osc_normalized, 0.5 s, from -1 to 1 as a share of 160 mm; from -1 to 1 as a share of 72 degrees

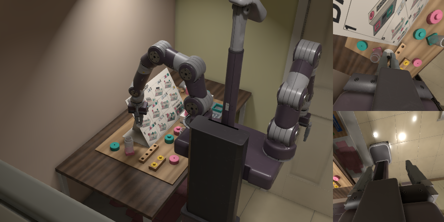R 288 -199 1140, 0 0 -100, 0 -100 0, 94. L 101 545 1045, 13 6 -99, 36 -93 -1, 12. Base. Camera -1184 -408 2250, 69 42 -58, 52 -85 0

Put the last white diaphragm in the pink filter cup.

[0.002, -0.001, -0.001, 0.000, 0.000, 0.000, -1.00, 0.671, -0.322, -0.062, 0.003, -0.003, 0.052, 0.81, 0.000, 0.000, 0.000]
